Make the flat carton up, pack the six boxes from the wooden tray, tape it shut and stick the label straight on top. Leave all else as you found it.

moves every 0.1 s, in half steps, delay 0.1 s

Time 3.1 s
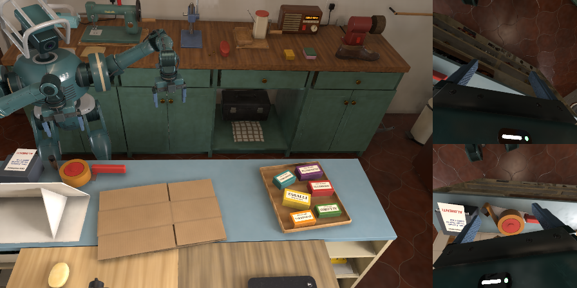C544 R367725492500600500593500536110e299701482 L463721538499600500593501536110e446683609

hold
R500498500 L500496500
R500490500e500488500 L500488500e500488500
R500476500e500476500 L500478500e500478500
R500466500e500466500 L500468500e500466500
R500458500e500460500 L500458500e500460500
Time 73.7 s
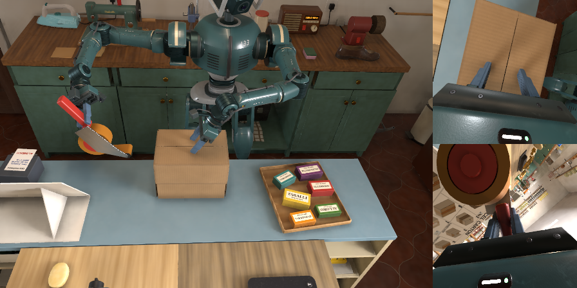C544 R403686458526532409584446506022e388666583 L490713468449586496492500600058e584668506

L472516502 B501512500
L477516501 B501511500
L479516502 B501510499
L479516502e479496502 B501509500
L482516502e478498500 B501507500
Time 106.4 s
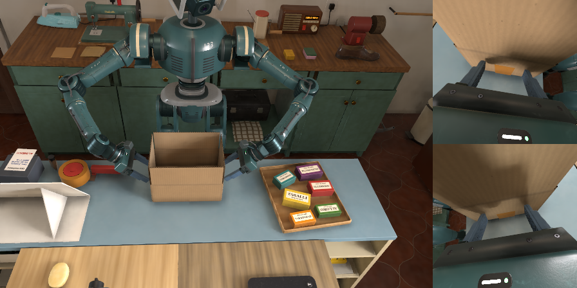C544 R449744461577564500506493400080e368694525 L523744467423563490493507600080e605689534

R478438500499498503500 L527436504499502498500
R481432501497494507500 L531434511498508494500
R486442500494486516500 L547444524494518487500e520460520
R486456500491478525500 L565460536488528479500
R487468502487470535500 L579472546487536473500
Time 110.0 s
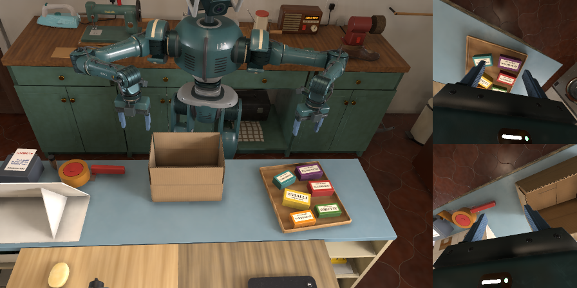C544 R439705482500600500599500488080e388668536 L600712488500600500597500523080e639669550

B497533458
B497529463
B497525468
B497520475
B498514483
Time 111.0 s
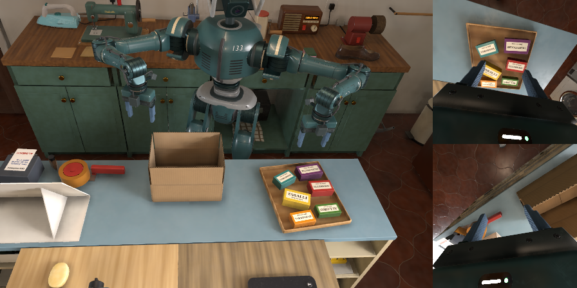C544 R442705493500600500596500472080e398668552 L601712473500600500600500507080e648669530

L501502497500502500487
L498504489500508500500
L495510477500518500500
L491518458500534500500
L487526441500548500500
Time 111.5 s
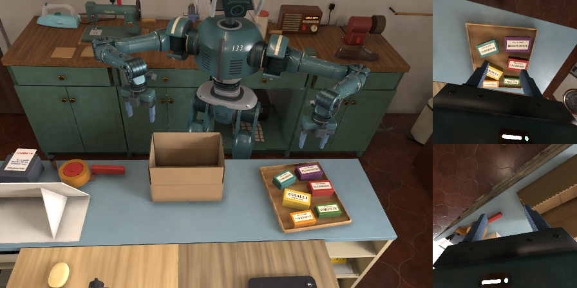C544 R442705493500600500596500472080e398668552 L600714470500600500600500497067e647670527

L485530431500556500500
L484532429500558500500
L485530426500558500500
L485532426500558500500
L485532426497560499500
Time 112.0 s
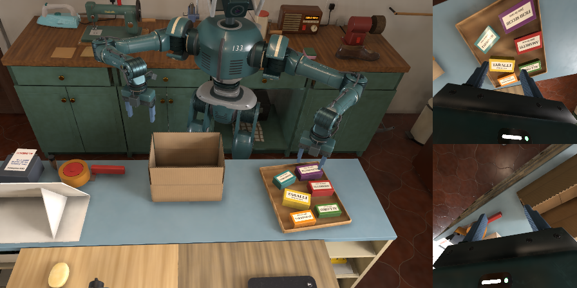C544 R442705493500600500596500472080e398668552 L597721454500600501589501454067e640672515

L486532428497560499500
L486530428500560500500e452506450
L485530426500558500500e446502447
L484528429497558499500
L486528435497554499500
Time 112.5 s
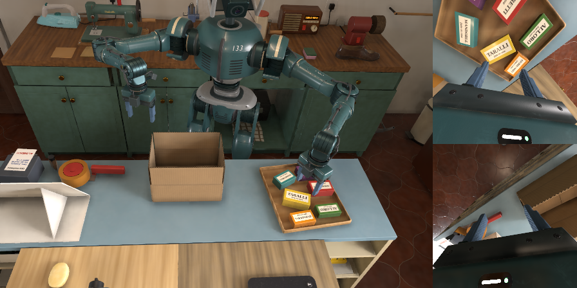C544 R442705493500600500596500472080e398668552 L593730433500600501548501412067e625675498

L488522450498540501500
L492514467498526501500
L498506482497514499500
hold
L499500498500500500500
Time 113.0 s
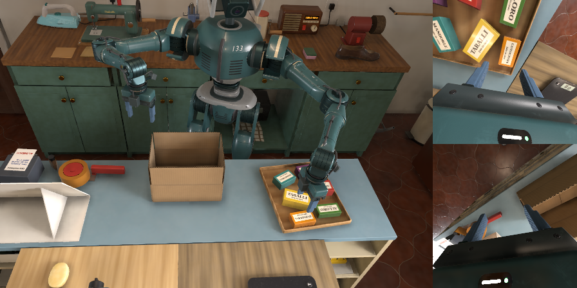C544 R442705493500600500596500472080e398668552 L591734423500600500522500403067e618676493

L500500500
hold
hold
L500510500
L501524497
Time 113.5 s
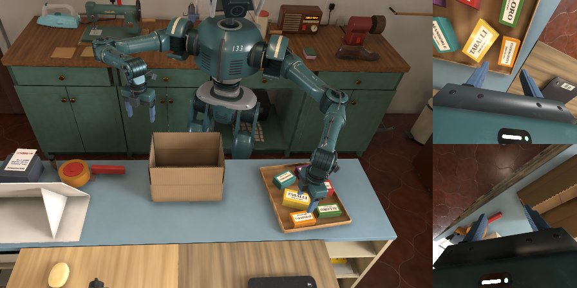C544 R442705493500600500596500472080e398668552 L591735423500600500522500403067e618676493

L502544496
L503556493
L506564494500498500500
L504562495
L502554499
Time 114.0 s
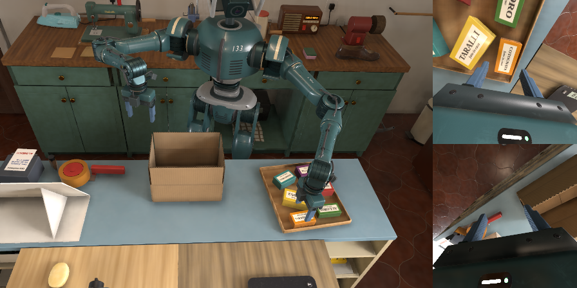C544 R442705493500600500596500472080e398668552 L592747422500600501523501403067e616681492

L500544500
L500532500
L499520498
L500510500
hold
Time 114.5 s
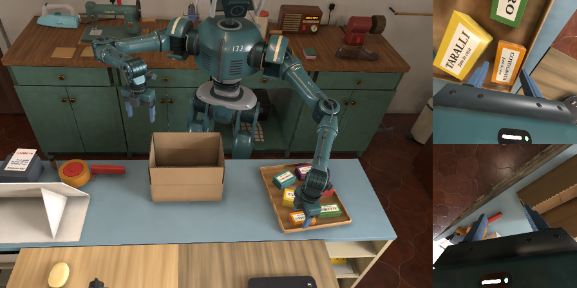C544 R442705493500600500596500472080e398668552 L592756422500600500523501403067e613686492

hold
L500500500500500500468
hold
hold
hold
hold
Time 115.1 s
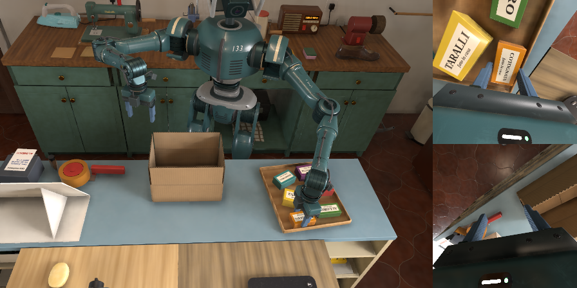C544 R442705493500600500596500472080e398668552 L592757422500600500523500403050e613686492

hold
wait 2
L500486500
L500470500
L496446501500498500500
L484430506500494500500e512464499
